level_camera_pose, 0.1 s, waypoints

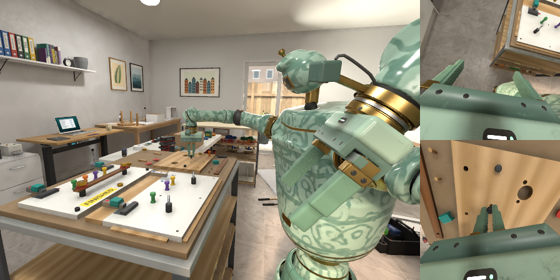R -95 295 1068, 0 100 0, -99 0 -11, 11. L 118 122 256, -57 81 14, 26 1 97, 110. Base. Camera 376, 0 20 98, 100 -2 0
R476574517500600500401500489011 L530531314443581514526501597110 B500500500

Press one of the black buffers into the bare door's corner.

R483570504500600501401500490000 L530531314444582514526500597110
